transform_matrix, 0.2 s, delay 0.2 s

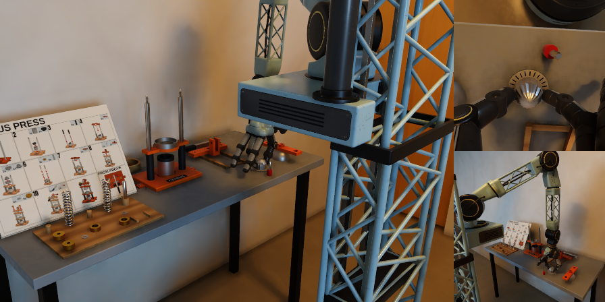R 493 -235 32, 1 3 -100, 0 100 3, 38, tips 0 -33 176, 30 110 169, 0 28 178, -30 109 168. Base. Camera -520 963 629, 66 -67 -34, -71 -71 1
matrix: -1.000 0.004 0.009 0.493 0.004 0.999 0.034 -0.235 -0.009 0.034 -0.999 0.032; gripper: 0.038; thumb: 0.000 -0.033 0.176; index: 0.030 0.110 0.169; middle: 0.000 0.028 0.178; ring: -0.030 0.109 0.168
base: 0.000 0.000 0.000

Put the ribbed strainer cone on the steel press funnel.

matrix: -1.000 0.004 0.009 0.493 0.004 0.999 0.034 -0.235 -0.009 0.034 -0.999 0.052; gripper: 0.023; thumb: 0.000 -0.025 0.174; index: 0.030 0.109 0.170; middle: 0.000 0.017 0.175; ring: -0.030 0.097 0.175
